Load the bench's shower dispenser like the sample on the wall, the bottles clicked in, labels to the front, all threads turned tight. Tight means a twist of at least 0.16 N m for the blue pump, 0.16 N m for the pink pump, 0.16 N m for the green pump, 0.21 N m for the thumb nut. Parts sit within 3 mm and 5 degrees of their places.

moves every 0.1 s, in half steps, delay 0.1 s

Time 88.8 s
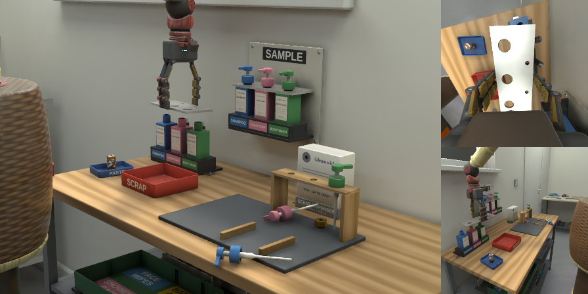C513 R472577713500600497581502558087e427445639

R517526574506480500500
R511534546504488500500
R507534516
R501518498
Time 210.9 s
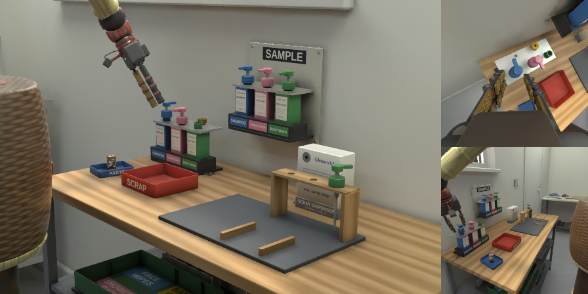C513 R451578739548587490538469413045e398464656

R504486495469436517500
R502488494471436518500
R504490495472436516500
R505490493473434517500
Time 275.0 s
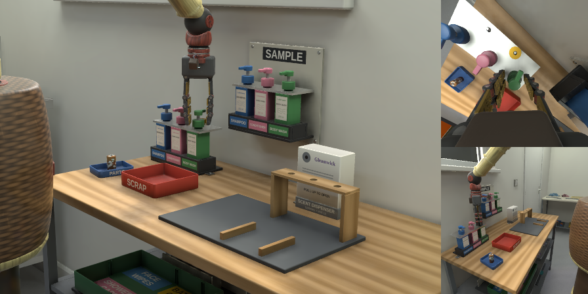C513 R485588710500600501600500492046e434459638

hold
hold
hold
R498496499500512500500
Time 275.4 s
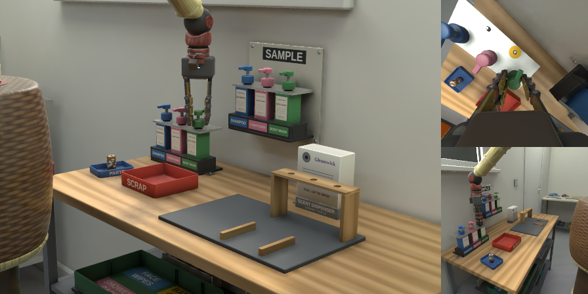C513 R485588710501600501600500492033e434459638

R498496499500536500500
R498496499500562500500
R498496499500584500500
R499496497502596501500
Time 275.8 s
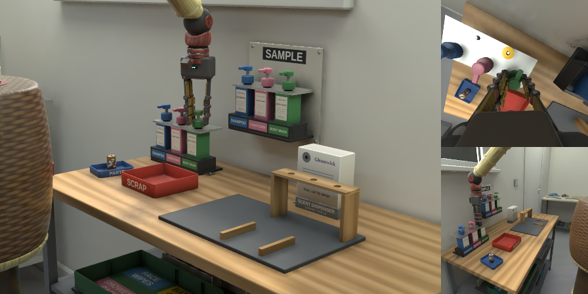C513 R484588710501600501592499460033e434459638

R499496497502600501500
R499496497500602500500
R499496497502602501500
R499496497502600501500
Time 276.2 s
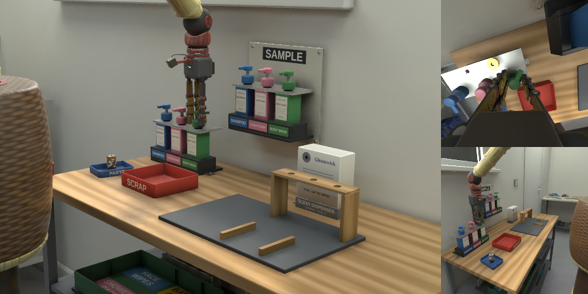C513 R484588710501600500539500408033e434459638

R499496497502600501500
R499496497502600501500
R499496497502600501500
R499496497502602501500
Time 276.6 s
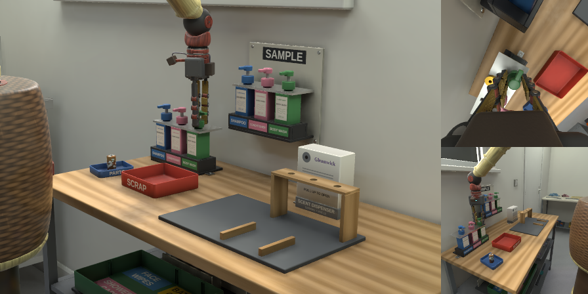C513 R484588710501600500465501406033e434459638

R500496496500602500500
R500496496500600500500
R500496496500600500500
R500496496500594500500
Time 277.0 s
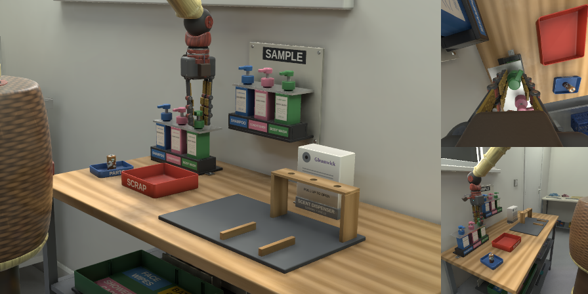C513 R484588710500600500410501456033e434459638

R500496496500584500500
R500496496500572500500
R498496495500558500500
R498496495500542500500
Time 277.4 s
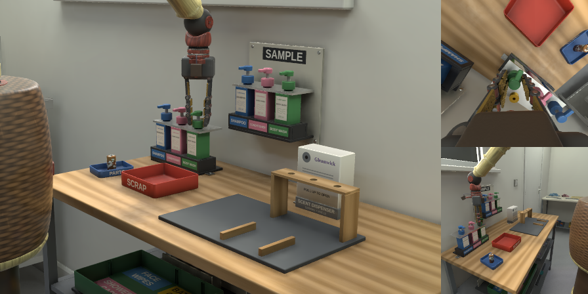C513 R484588710500600501401500515033e434459638

R498496495500528500500
R498496495500518500500
hold
hold
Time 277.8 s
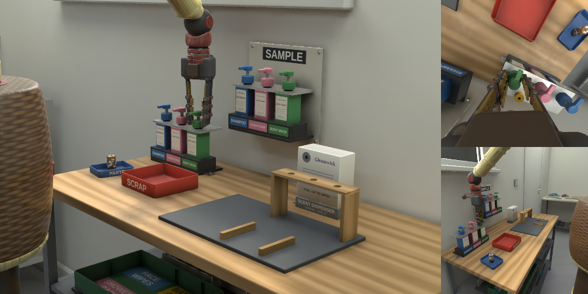C513 R484588710500600501406500533033e434459638

R498496495500508500500
R498496495500516500500
R498496495500512500500
hold
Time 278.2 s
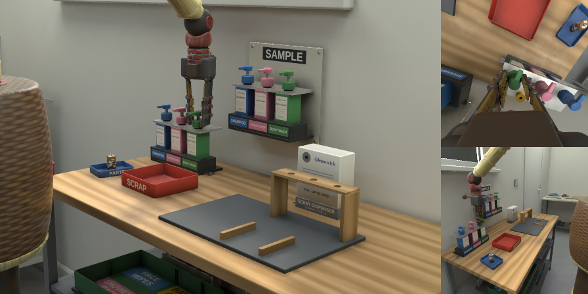C513 R484588710500600501408500539033e434459638

hold
R498496495500500500513
hold
hold
hold
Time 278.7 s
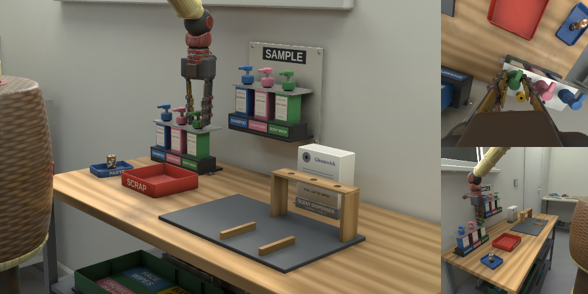C513 R484588710500600501408500540038e434459638

hold
hold
hold
hold
R499476497
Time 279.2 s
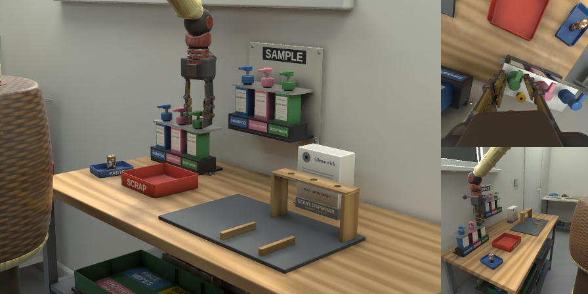C513 R484588710500600501408500540046e434459638

R499456497
R499440497
R495440491501500498500
R480444481509500493500
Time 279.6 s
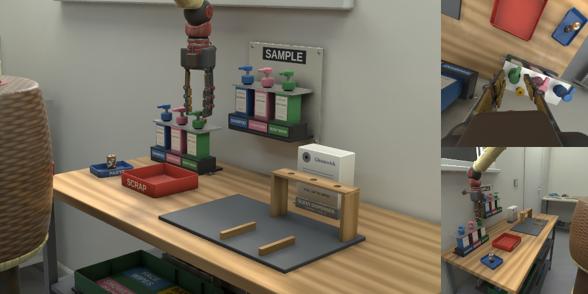C513 R484580710501600501408500540046e433454636

R461456462518500488500
R446470447524500484500
R436482439527500481500
R432492435530500480500
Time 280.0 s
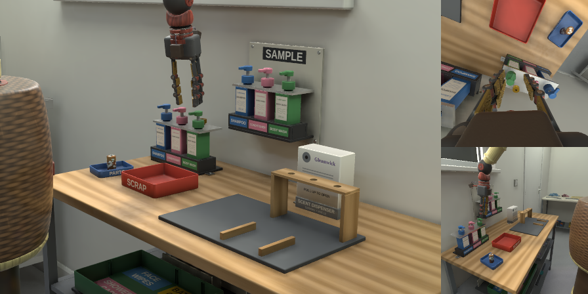C513 R475572702511598516408504540046e425436627

R435492437533500479500
R448494448527500483500
R461494464517500490500
R472496473512500492500
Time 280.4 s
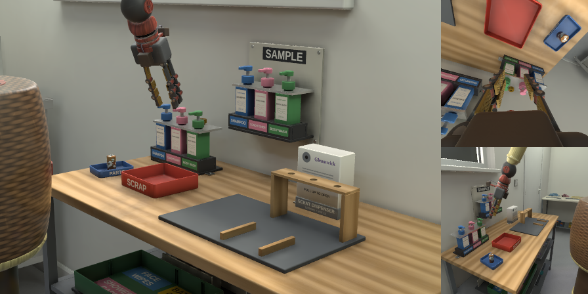C513 R462571689524590536409508541046e414424615

R474496474513500490500
R469494470513502490500
R468492467515502491500
R476492475511500494500
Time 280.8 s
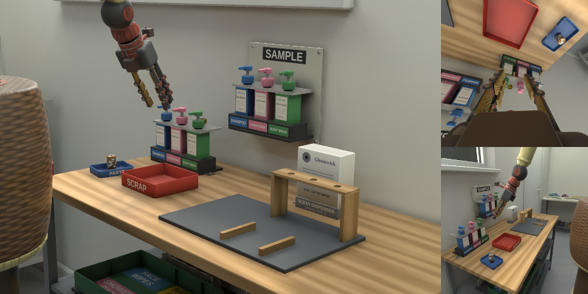C513 R456571684530584545410510543046e410421611

R488494487
hold
R502500501500500500500
R501498498
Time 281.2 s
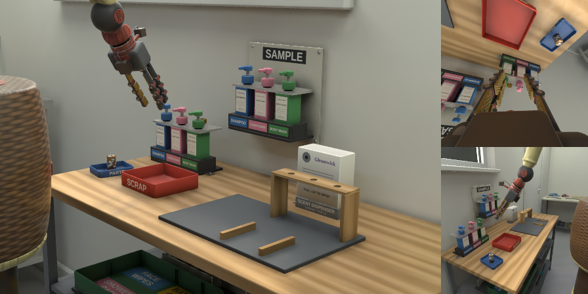C513 R454570682532582548410510543046e408420609

hold
hold
hold
hold
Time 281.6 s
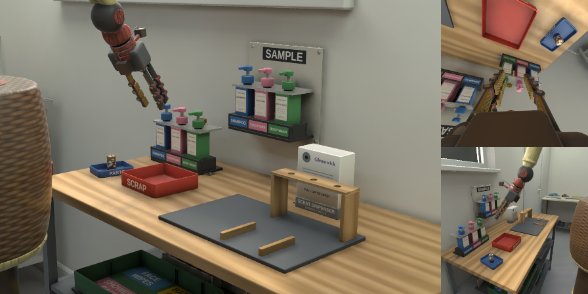C513 R454570682532582548410510543046e408420609

hold
hold
hold
hold
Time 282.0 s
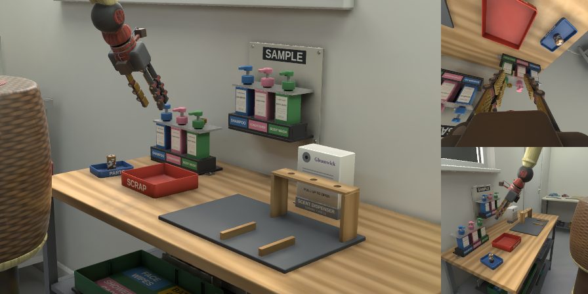C513 R454570682532582548410510543046e408420609

hold
hold
hold
hold
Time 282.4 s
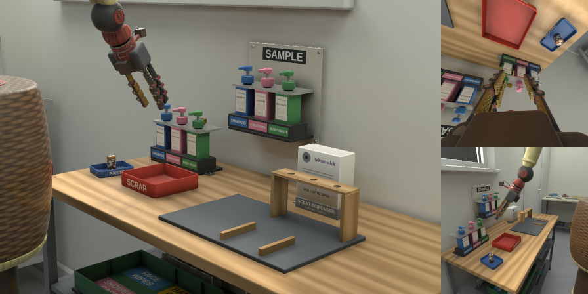C513 R454570682532582548410510543046e408420609

hold
hold
hold
hold
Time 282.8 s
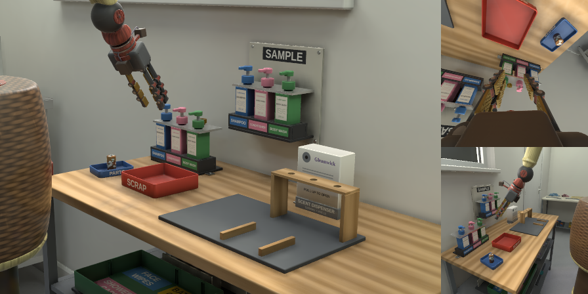C513 R454570682532582548410510543046e408420609

done
